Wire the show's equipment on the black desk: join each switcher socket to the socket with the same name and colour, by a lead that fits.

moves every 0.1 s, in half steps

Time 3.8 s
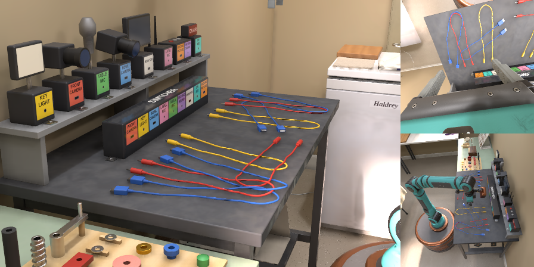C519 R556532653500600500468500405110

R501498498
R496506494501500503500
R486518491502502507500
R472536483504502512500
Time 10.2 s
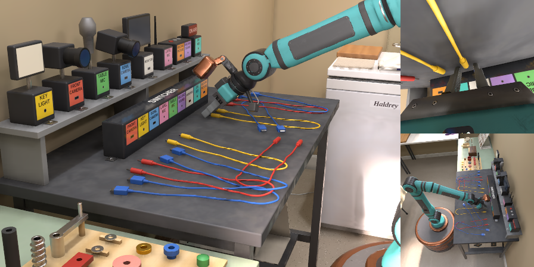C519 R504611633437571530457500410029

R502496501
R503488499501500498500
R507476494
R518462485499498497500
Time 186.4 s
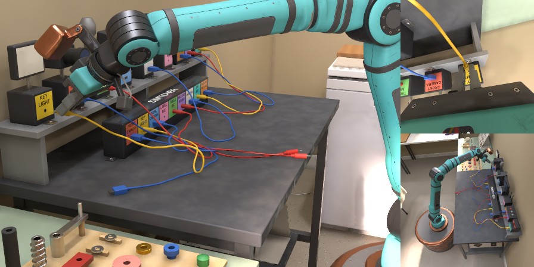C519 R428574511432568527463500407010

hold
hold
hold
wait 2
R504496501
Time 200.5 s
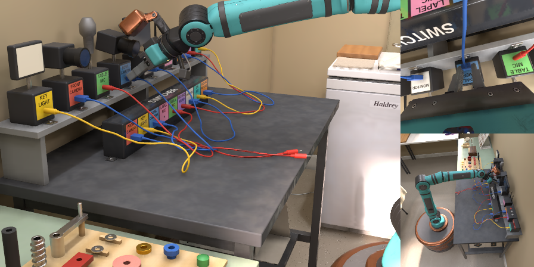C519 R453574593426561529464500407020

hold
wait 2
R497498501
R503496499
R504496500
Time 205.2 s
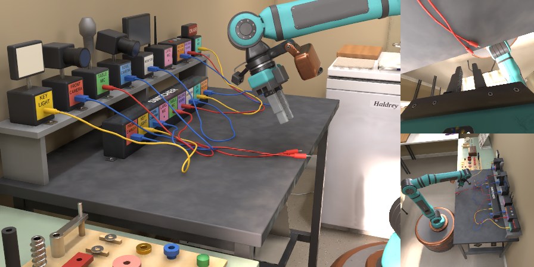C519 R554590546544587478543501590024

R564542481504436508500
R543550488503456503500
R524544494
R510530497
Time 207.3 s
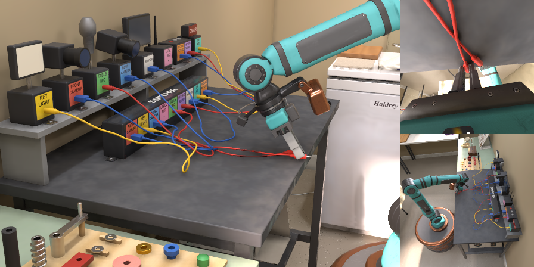C519 R561611545552585493513501599011

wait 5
R501500498
hold
hold
R495480502501510503500
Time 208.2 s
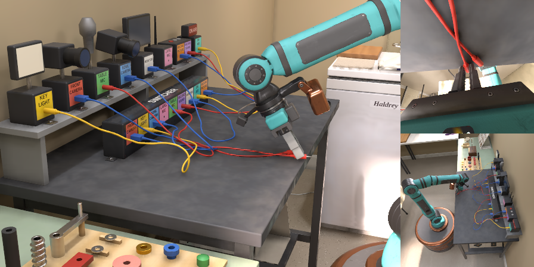C519 R561611545552585493513501599010

R486458503502520505500
R476430508503536510500
R465416513503550510500
R456420520503566510500
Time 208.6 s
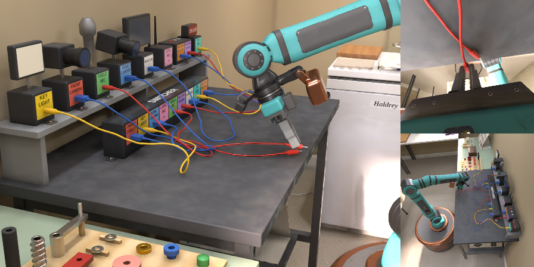C519 R558603546547587486528500596010

R450432526502576505500
R444448531501582503500
R443460534500584500500
R442466536498584499500
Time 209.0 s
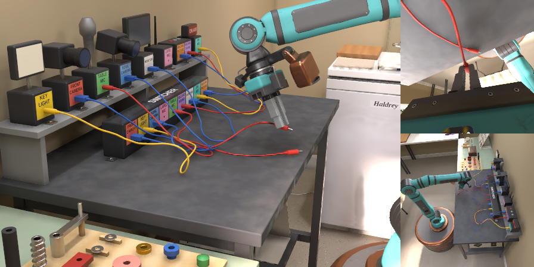C519 R549593550536588469566500575010

R441468538498586499500
R441466538498586499500
R439468539498586499500
R439468539497584501500
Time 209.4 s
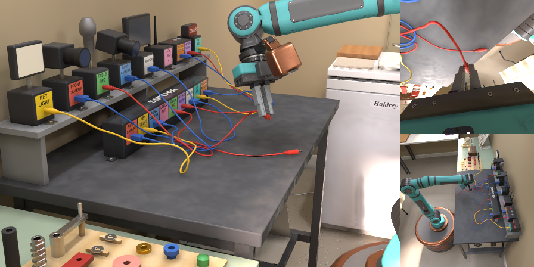C519 R539588556518587455593499536010

R438470541497584501500
R436472540499586502500
R436474540499586502500
R434480540499586502500
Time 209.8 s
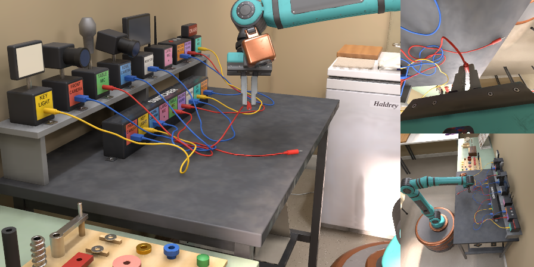C519 R529584563496587451600499490010

R434484540499586502500
R432488539499586502500
R431492538499586504500
R431496537499584504500
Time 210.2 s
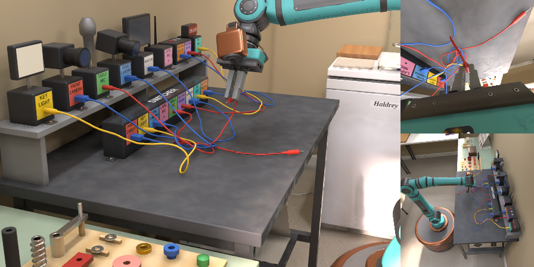C519 R518582569474587457584499446010

R431502537500584504500
R431504537500586504500
R431506538500586504500
R432504539500586504500
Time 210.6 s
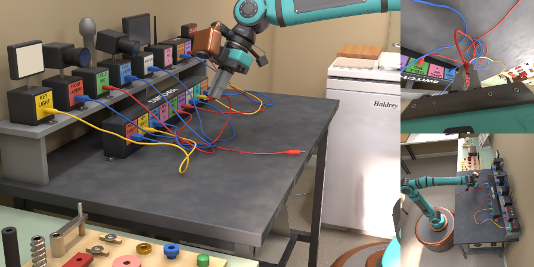C519 R507583576456586474550499413010

R433504537501584503500
R435504538501586503500
R435508538503584503500
R438524537503580503500
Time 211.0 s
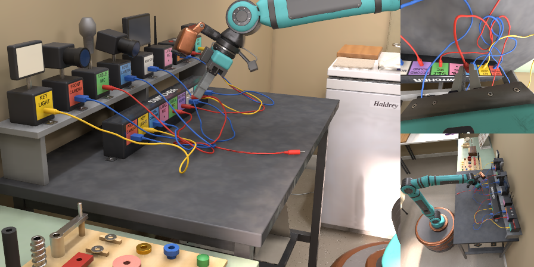C519 R496584582449586497505499400010

R441542532503572503500
R453562523503556503500
R465572515503540503500
R476570508501526503500
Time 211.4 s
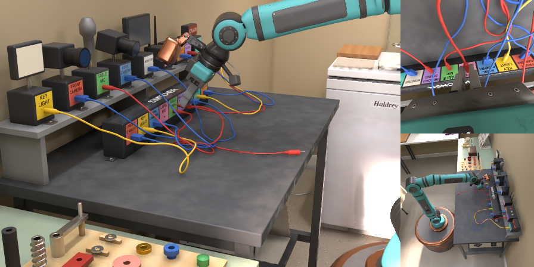C519 R487592587449585515471500404010

R483560505501516503500
R491540501
R497522501
hold
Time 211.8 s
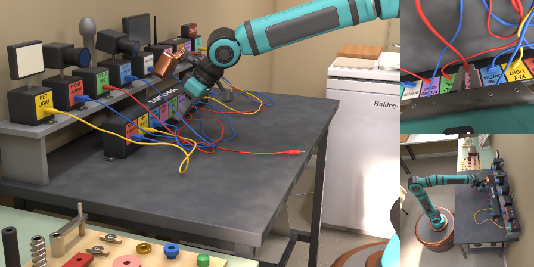C519 R485601587450584519464500407010

hold
hold
R499498502
R497498503
R493496506500502500500
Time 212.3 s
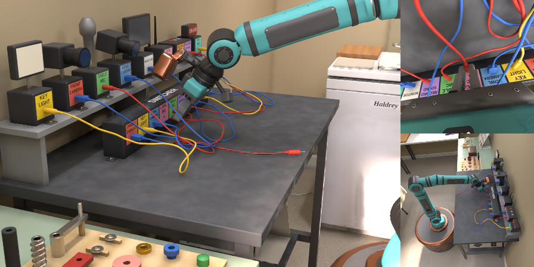C519 R485601587450584519464500407010

R492496505
R489496507
R490498505
R490498505
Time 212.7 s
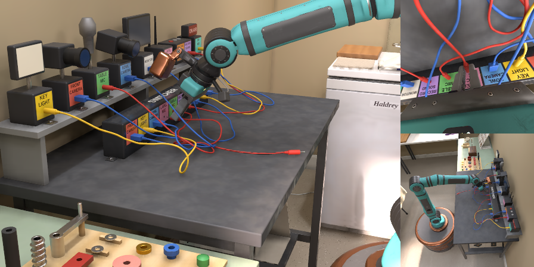C519 R483601588450584520463500407010

R490498505
R490498505
R489498507
R490498505
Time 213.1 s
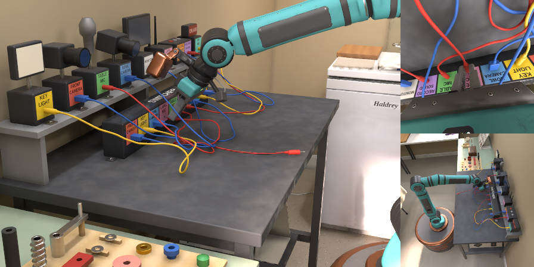C519 R481601589450584520463500407010

R490496505
R490498505500500500500
hold
hold
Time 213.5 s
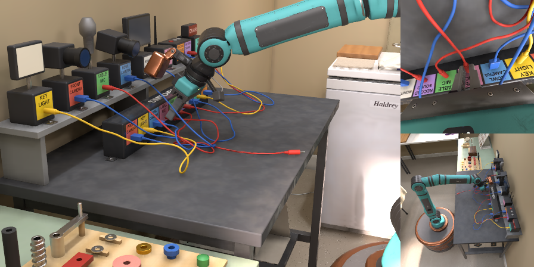C519 R480601590451585520463500407010

hold
R497498501
R495498502
R492498504
R492500504
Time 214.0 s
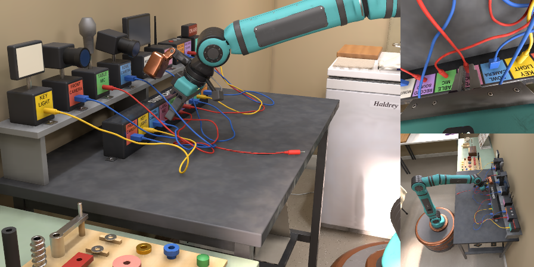C519 R479601590451585519463500407010

R490500505
R490500505
R490500505
R490500505
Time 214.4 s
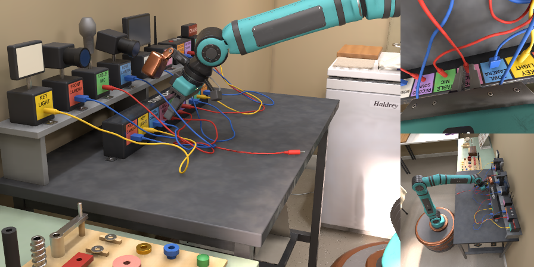C519 R478601590451585519463500407010

R490502505
R487502506
R485502507
hold
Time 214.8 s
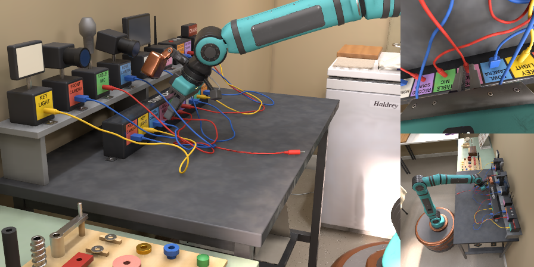C519 R478601590452586519463500407011

R483502506
R485502507
hold
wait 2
R497500503
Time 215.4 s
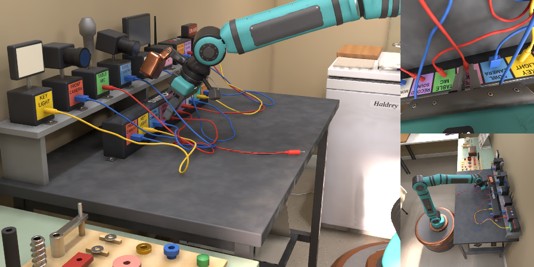C519 R477601590452586519463500407010

R504498500
R507498498
hold
hold
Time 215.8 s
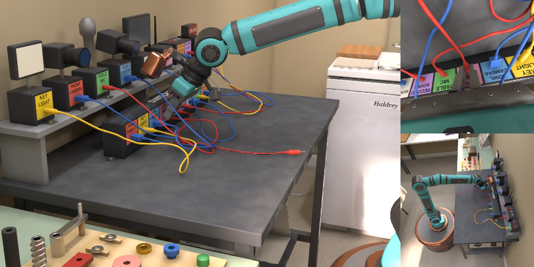C519 R477601590450585520463500407010

hold
R504498500500500500510
hold
hold
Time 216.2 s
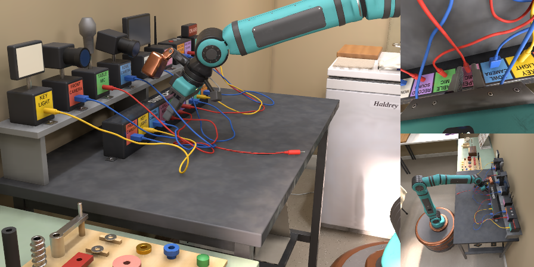C519 R478601590450584520463500407020

hold
R507488498
R517472494500496500500
R529450489498490499500
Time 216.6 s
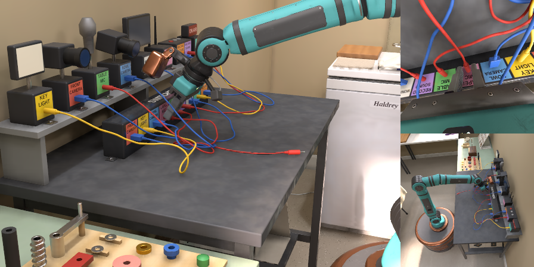C519 R479600590450585519464500407020

R542432484499484497500
R553426479499472497511
R562432470501456498500
R567448463499440497500
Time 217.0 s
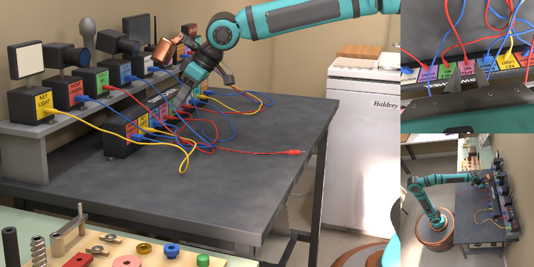C519 R486589587449585512476500403031

R568466459499428497500
R566482458499422497500
R565490458499418497500
R566492458499418497500
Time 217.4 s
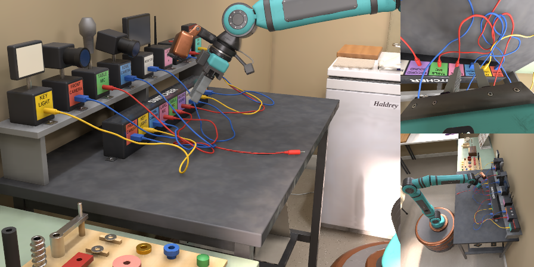C519 R496585580450586492517500401031

R567492456500416496500
R568492459500416496500
R568494459501416496500
R569494462501418496500
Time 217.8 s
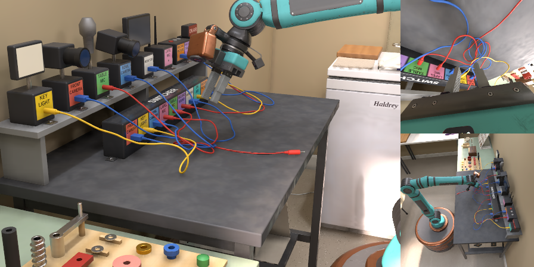C519 R507584574460587471559500419031

R572494460501418496500
R572496460501418496500
R571498462501416496500
R571502464501416498500
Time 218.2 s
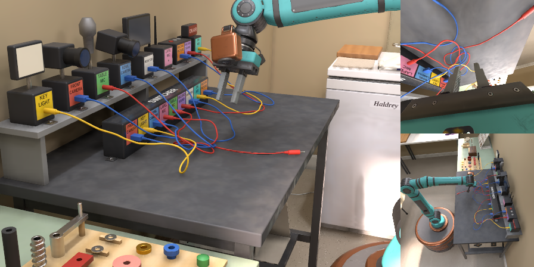C519 R518584567477588458588501453031

R570504466501418498500
R570508466501418498500
R569510468501418496500
R569514468501416496500
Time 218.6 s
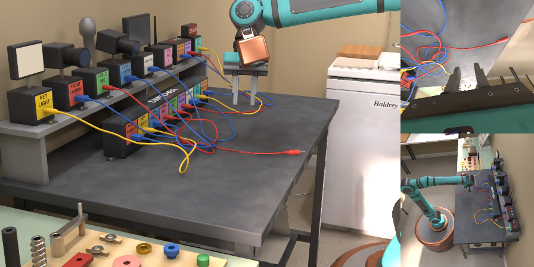C519 R528585562497588453600501496031

R568516472503416499500
R566518471501416498500
R565518473503418499500
R565518473501418498500
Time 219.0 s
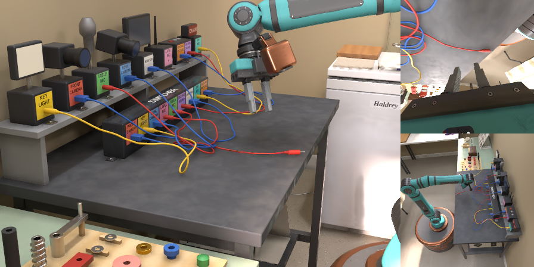C519 R539588557518589458591501541031

R565518473503418499500
R565518475500418500500
R565518475502418501500
R561520478500420500500
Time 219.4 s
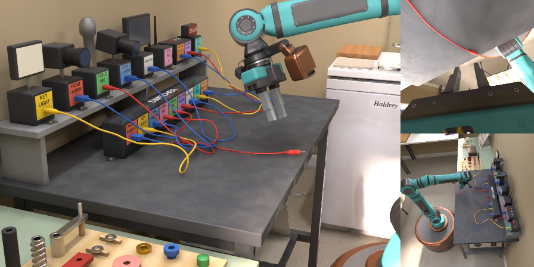C519 R549591553535589471564500577031

R556522480500424500500
R544526484499434497500
R531534490500448496500
R519534494500466496500
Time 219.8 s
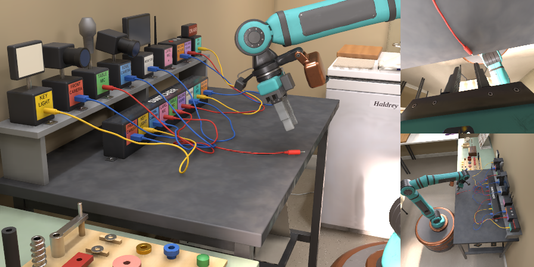C519 R556595550544589486530500595031

R509524499500482496500
R504510500
hold
hold
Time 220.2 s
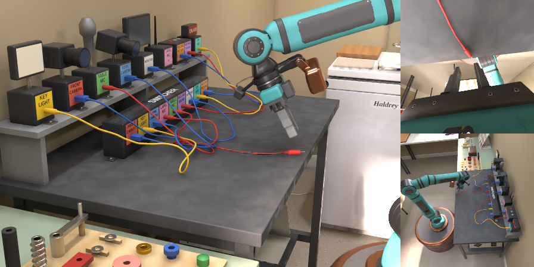C519 R557598550546588489522500597031

hold
R504514501499500497500
R507532505498498493500
R508548507498496489500
R508554507497496486500
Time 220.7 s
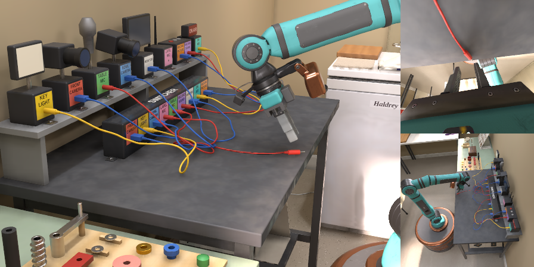C519 R558602550549586489522500598031

R507550505498496489500
R506542502497498490500
R504528500
hold
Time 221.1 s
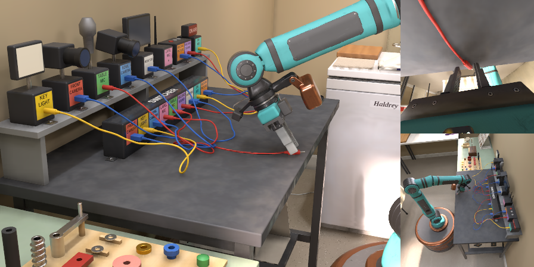C519 R558610551554583488520500598031

R502504501501500498500
R502498501500500500468
hold
R502498501500500500500
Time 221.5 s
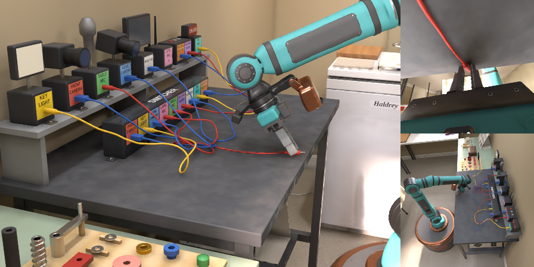C519 R558610551555583488520500598011

hold
hold
hold
R496480499500508504500
R488460498503520510500
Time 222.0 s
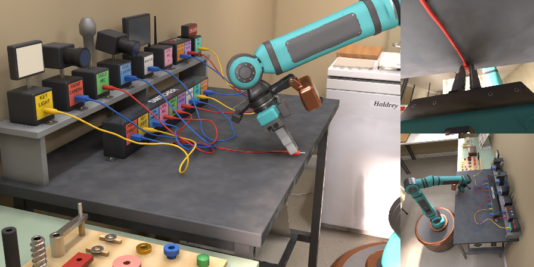C519 R558610551554583488522500598010

R477432500505536515500
R468418501506550517500
R459422508505564515500
R453434513503574510500
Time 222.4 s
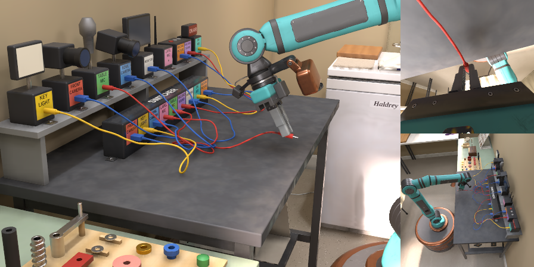C519 R553598551542588477548500588010

R449450517501580503500
R446460519500582500500
R447468521498582499500
R447468523498582499500
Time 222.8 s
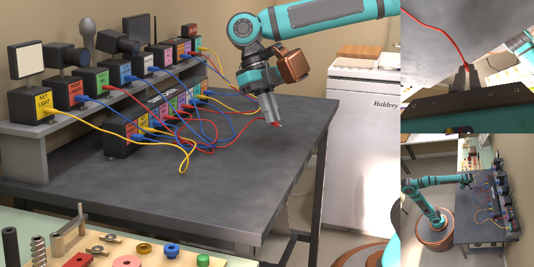C519 R544592554528588461581499558010

R446468525497582501500
R444468524498582499500
R444468524497582501500
R444468526497582501500
